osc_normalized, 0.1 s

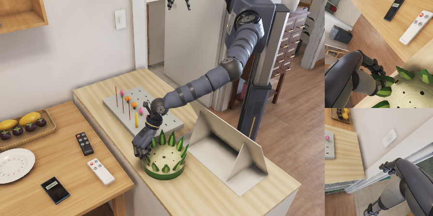R 402 -180 455, 0 0 -100, 100 0 0, 96, tips 15 -12 123, 21 106 124, 4 106 125, -13 107 122, -28 104 102. L 517 692 115, -20 5 -98, -83 -55 14, 6, tips 16 -35 124, 24 -56 126, 7 -57 126, -10 -41 61, -21 -39 56. Base. Camera 412 1485 959, 4 -80 -60, -100 -6 2

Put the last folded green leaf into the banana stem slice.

[0.000, 0.000, 0.000, 0.000, 0.000, 0.000, -1.00, 0.000, 0.000, 0.000, 0.000, 0.000, 0.000, 0.000, 0.000, 0.000, 0.000, 0.000, 0.000, 0.000, 0.000, 0.000, 0.001, -0.012, -0.011, 0.000, 0.000, 0.000, 1.00, 0.000, 0.000, 0.000, 0.000, 0.000, 0.000, 0.000, 0.000, 0.000, 0.000, 0.000, 0.000, 0.000, 0.000, 0.000, 0.000, 0.000, 0.000]
